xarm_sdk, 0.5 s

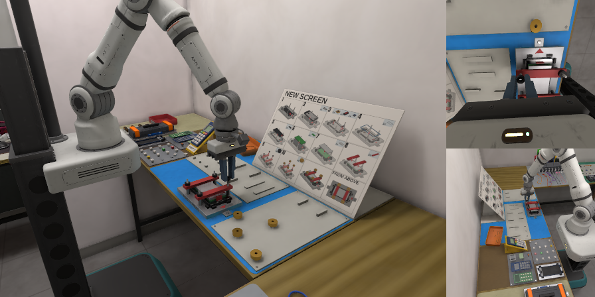R 343 -400 902, 0 0 -100, -100 -5 0, 17. Base. Camera -90 -1068 1305, 49 79 -37, 84 -54 -3
arm.set_servo_cartesian([343.0, -400.2, 901.6, -179.8, 0.1, -86.9])
arm.set_gripper_position(128)
base.move(0.0, 0.0, 0.0)

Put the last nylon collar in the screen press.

arm.set_servo_cartesian([342.9, -399.9, 889.9, -179.9, 0.1, -86.9])
arm.set_gripper_position(99)
base.move(0.1, 0.0, 0.0)
